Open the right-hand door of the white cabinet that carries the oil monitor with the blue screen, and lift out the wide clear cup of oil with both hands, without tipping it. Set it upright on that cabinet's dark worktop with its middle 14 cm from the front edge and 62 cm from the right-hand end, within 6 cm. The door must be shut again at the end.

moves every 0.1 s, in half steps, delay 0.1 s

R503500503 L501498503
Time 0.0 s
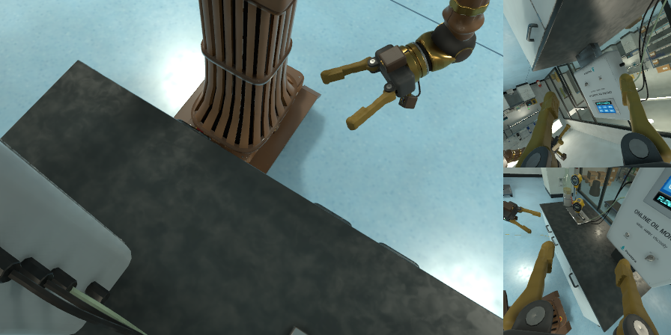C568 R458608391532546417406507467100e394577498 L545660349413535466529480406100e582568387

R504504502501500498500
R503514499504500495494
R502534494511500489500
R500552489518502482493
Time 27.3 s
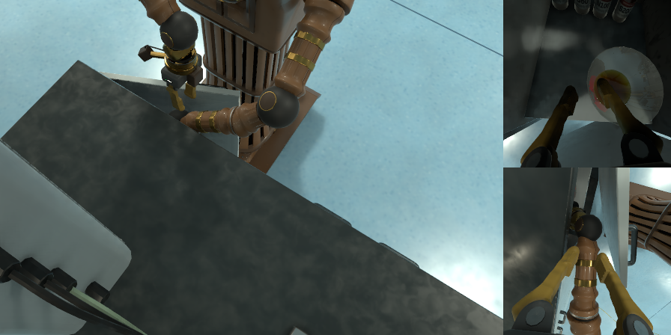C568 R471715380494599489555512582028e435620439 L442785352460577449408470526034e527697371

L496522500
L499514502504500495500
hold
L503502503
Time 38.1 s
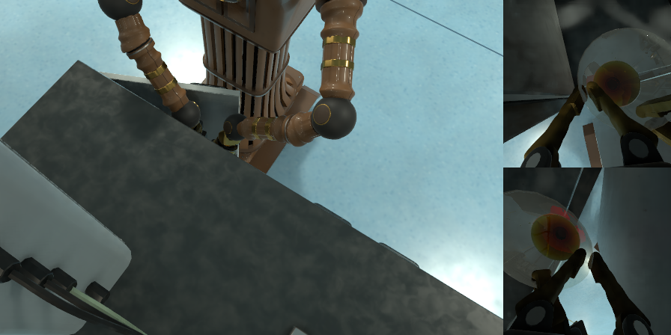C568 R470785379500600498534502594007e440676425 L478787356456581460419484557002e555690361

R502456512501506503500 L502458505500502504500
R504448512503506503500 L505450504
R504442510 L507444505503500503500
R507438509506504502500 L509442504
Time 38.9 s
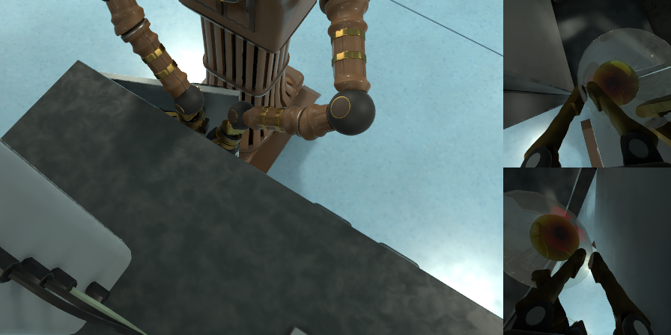C568 R472767381497600502537499593007e439661424 L480770358453581465422480559002e561679358

R518438509504512500500 L513440501504508500500e517456496
R518438509504512500500 L513440501503508499500e512450496
R511438509504510500500 L510438502
R507438509503506497500 L507438503501502498500
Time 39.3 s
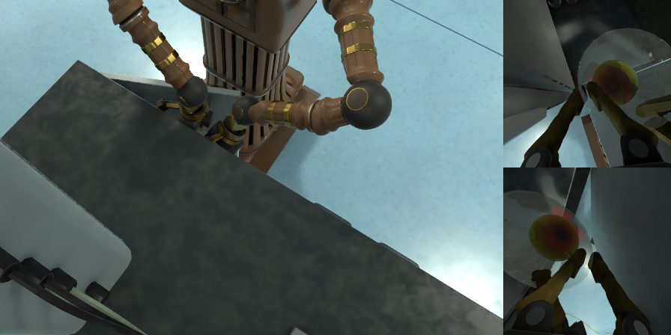C568 R475757381498600504542497591007e439654425 L481760358452582470425479563002e567670358

R502438512502502496500e472486510 L507438505500498496500
R497438512502498494500 L505438509500494496500
R497440514500494494500 L507438509498488495500
R495444513500492494500 L509442510496486494500
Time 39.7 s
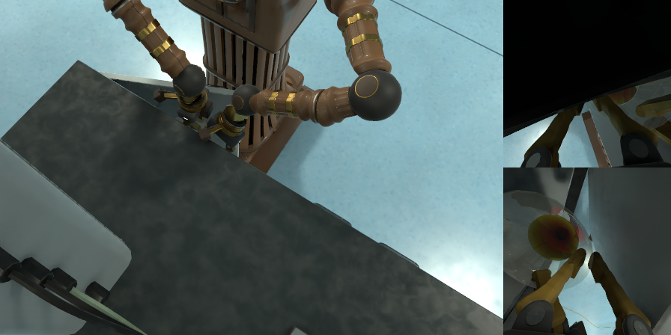C568 R476748382500600505542496591007e436647427 L482751359453583470425480563002e568661358

R497456512499492493500 L510452508496488494500
R498468510498494495500 L510466506498490495500
R499482508 L507480503
L506490502498496499500
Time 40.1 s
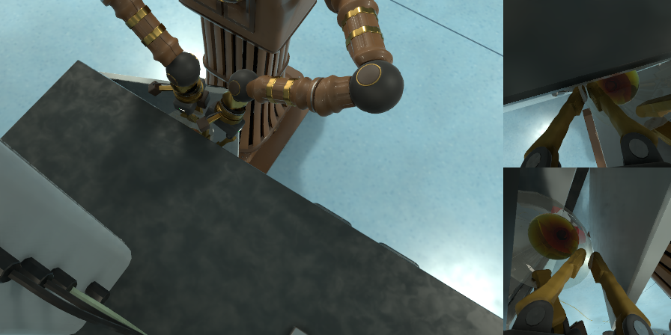C568 R475739384504600504536495593007e432642429 L483742361459585466420484558002e566655358

hold
hold
R500498504502502501500
hold
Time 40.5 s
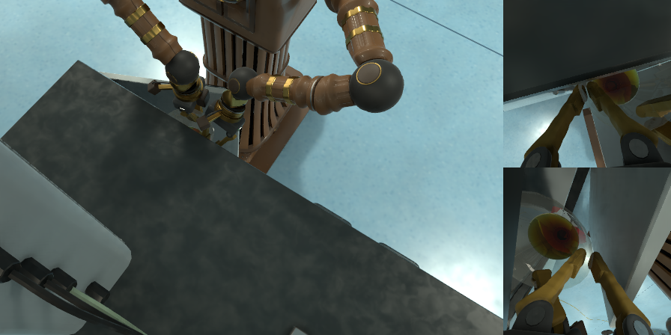C568 R475739384504600504536495593007e431641430 L483742361459585466420484557002e566654358

hold
R502494505500498500500 L508492501498494499500
R506488507499494497500 L516486504496490498500
R509480510499486497500 L525476508497482497500e496498500
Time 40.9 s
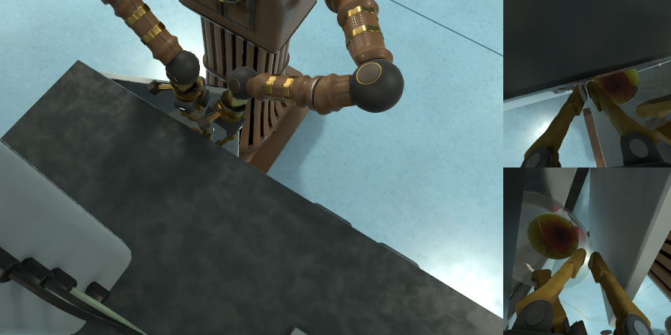C568 R475739384504600504534495594007e431641430 L484741361460585465419485556002e566654358

R511476511498480495500 L531470513495476496500
R508476512498476495500 L534470516496470494500
R504478512498472495500 L531474519496468494500
R495484511500470496500 L524480521498466495500
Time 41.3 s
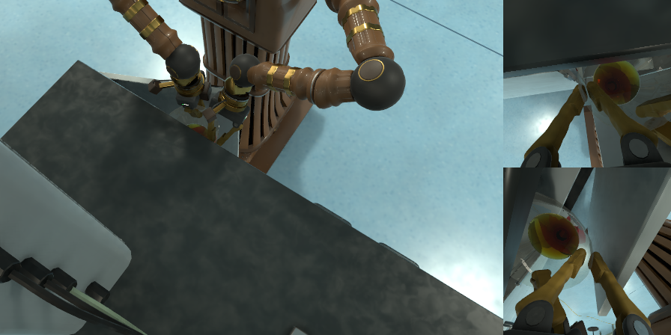C568 R477735385507600503521496598007e430640431 L488737363468585459411488545002e566652358

R490490509500470496500 L518486520498466495500
R484496508499470497500 L511492520497466497500
R480500507499470497500e471532503 L507496520497466497500
R479504504498470499500e471538501 L504498521496466498500
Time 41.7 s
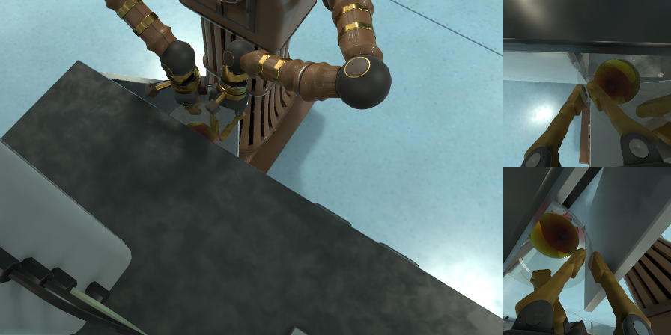C568 R475733386509600504502496600007e427640432 L491735367479586453404491527002e560651358

R477506504498470499500 L502502520496466498500
R476508501496470500500 L500504522496466500500
R478508502496470500500 L502504522496466500500e449526503
R482506501496470498500 L505502524496466498500e453528505
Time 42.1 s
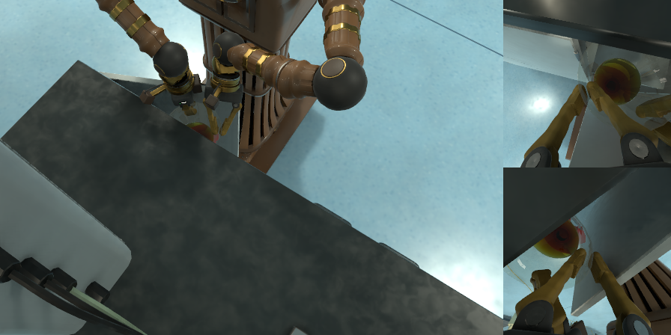C568 R472734386509600504484497599007e422643433 L491735370488585449401492510002e550653358

R486504503498470499500 L509498525496466498500
R494500504498470499500 L515494528497466497500
R502496505499472497500 L521492528497468497500
R509492506501476498500 L525490528499474497500
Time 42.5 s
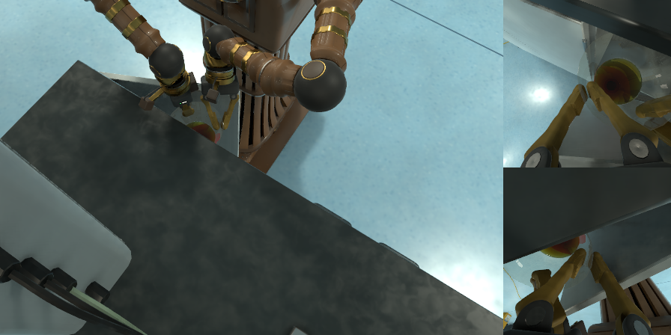C568 R470735386509599504463500593007e420645434 L492736374501584446401494488002e542656359

R513492505501482498500 L527488524501478498500
R513492505501488498500 L523490518501484498500
R509494504 L517492511
R503496503500498500500 L510494506499494497500
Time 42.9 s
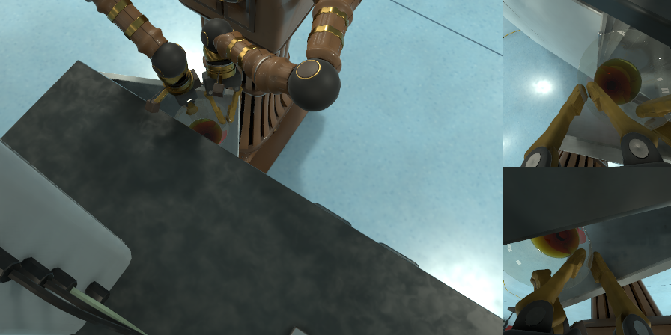C568 R472734386510599506453500588007e421645433 L495734377508584447403495477002e539656360

R501498503
L505496504498498499500
hold
hold
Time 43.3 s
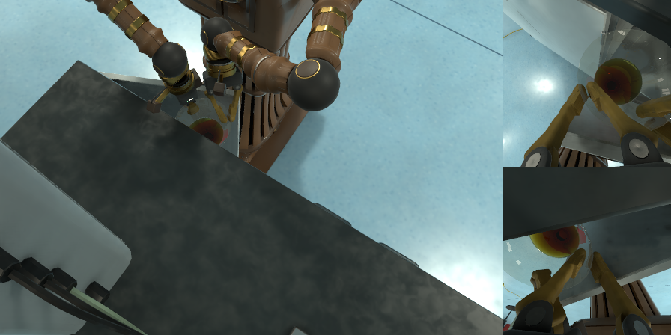C568 R473734386511599506451500587007e421645433 L496734378510584447403496475002e539656360

R501498503 L507496505
R503496503501500503500 L510496506500496500500
R509494504501498503500 L516494509
R513492505499496502500 L521492511497494501500
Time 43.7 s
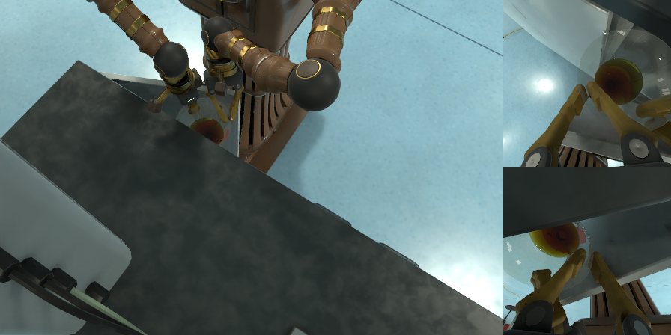C568 R474734387511599506450500587007e421645433 L497734378510584447404496474002e539656360

R517490505499496502500 L525488512498492499500
R520488504499494502500 L528486511498490499500e509488499
R519488501500494500500 L529484509498490499500e508482501
R520486498498494499500 L527484507498490499500e505474504
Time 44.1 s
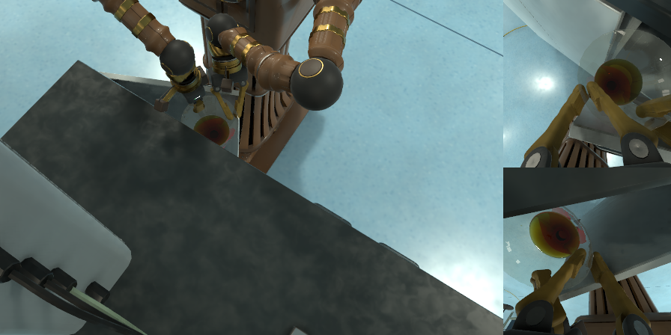C568 R477732387510599507446500584007e423644432 L500732379512584448405495470002e540655359

R519486497498492499500 L527484507496488498500e509482499
R519486495498490499500 L527484507496486498500e509486499
R520488493498490499500 L527486507497486497500e510488497
R521490491498488499500 L528486505497486497500e506484502
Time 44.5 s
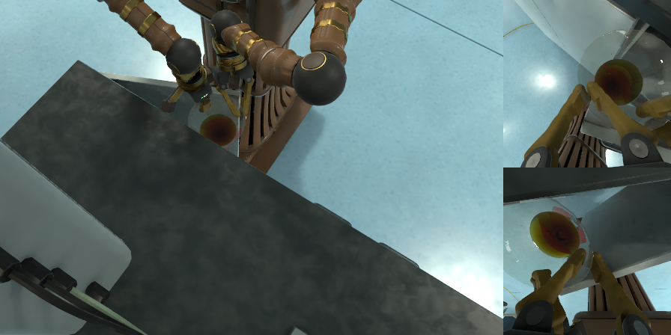C568 R481730386511599506441501581006e425644432 L505730380516584448407496464002e540652360

R521494491498488499500 L528490505497484497500e503482503
R521496491498486499500 L528492505496484498500e506484502
R520498489498486499500 L527494507496482498500e504492502
R521500487498484499500 L526496504496480498500
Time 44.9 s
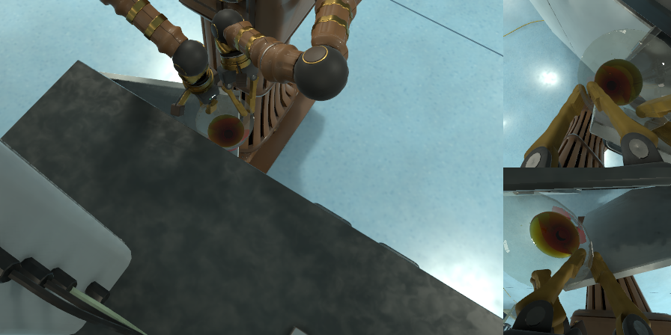C568 R485729384511599506434503575006e428645430 L509729380522583449410496456002e541648360

R519500484496482498500 L526498504496478498500
R520500482496482500500 L524498503496478498500e501494503
R519500480495478502500 L524500505494474500500e494484504
R517500479492476503500 L523500507493472501500e491488505
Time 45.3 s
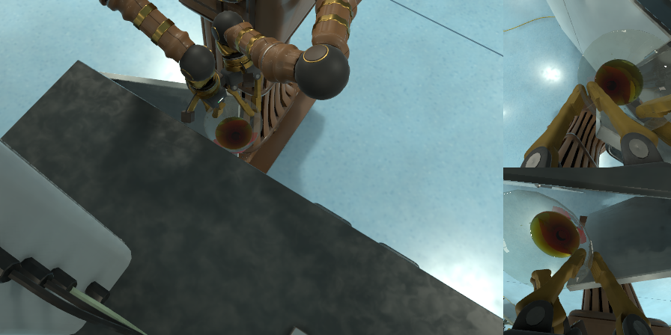C568 R488730381511599506425504566006e431647428 L513729381529582450417497445002e541647361

R516500481491476505500 L520502508490472504500
R514498482491478507500 L516502509489474506500
R510498485491482507500 L512502507491480505500
R506496490493488506500 L508502507494486504500
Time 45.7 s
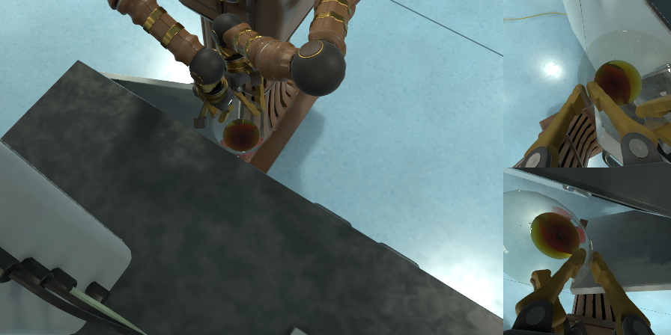C568 R491730378508600503416505553006e436648426 L516730381535580451427491433002e539646361

R502498494 L506500507497492503500
R501498498497500501500e500524496
hold
hold
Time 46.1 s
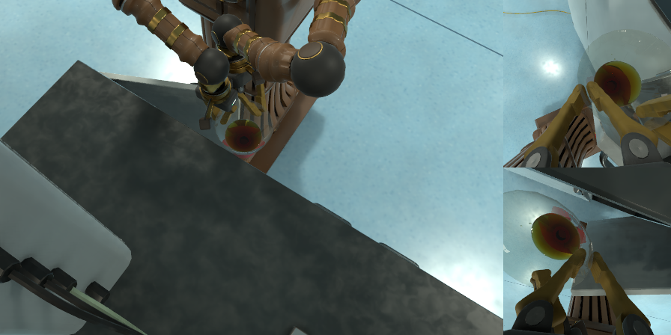C568 R492730377506600501413505549006e438648426 L516730381536580452430489429002e539647361

hold
R496488500 L500488504
R492478499497502501500 L496478505497498501500
R488460497497500503500 L491460505497496501500e501464509
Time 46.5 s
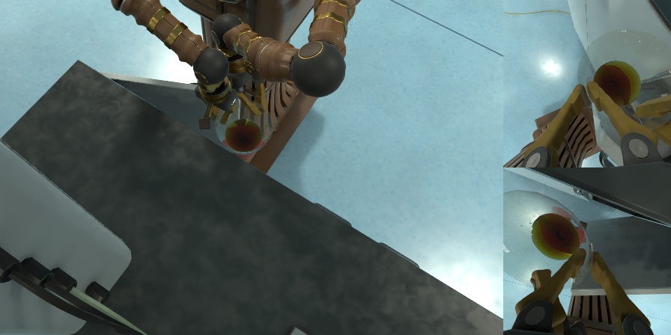C568 R492729377506600501413505549006e438648426 L516729381536580452430489429002e539646361

R484444496497498503500 L487444505496496500500e495442517
R480426496 L483428504497496501500e504432521
R478416495497500501500 L481418503497496501500e514438519
R478412495 L482412501e521446517
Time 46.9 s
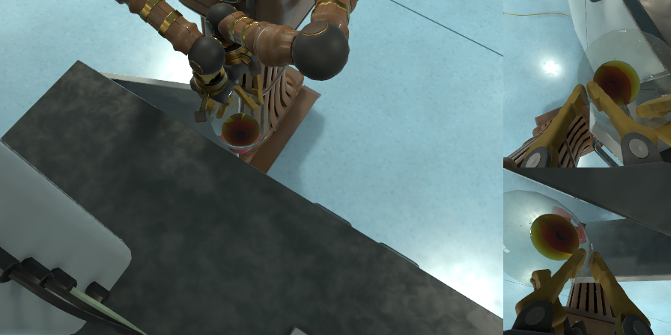C568 R489719376505600500412505547006e436643428 L513720381537580452432488428002e539637364

R479412494497502501500 L483410500497498501500e521440524
R478412491497504501500 L483410495497502501500e525432529
R477412488497506501500 L482410491497504501500e529440529
R476414484500510500500 L483412482498506499500e533448526
